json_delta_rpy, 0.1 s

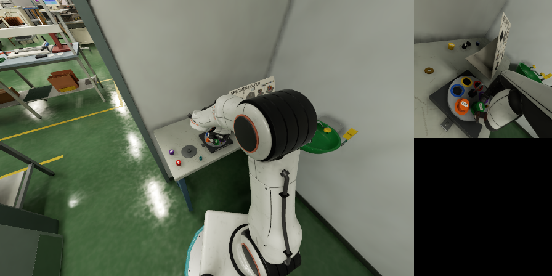R 592 160 53, 0 0 -100, 71 -70 0, 12, tips 21 44 177, 22 90 178, 9 64 89, -15 61 79, -31 60 72. Base. Head 6 48. Camera 19 165 722, 66 6 -75, 10 -100 0

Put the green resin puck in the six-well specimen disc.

{"arm": {"position": {"x": -0.1, "y": 0.5, "z": -1.6}, "grip": 0.00}}
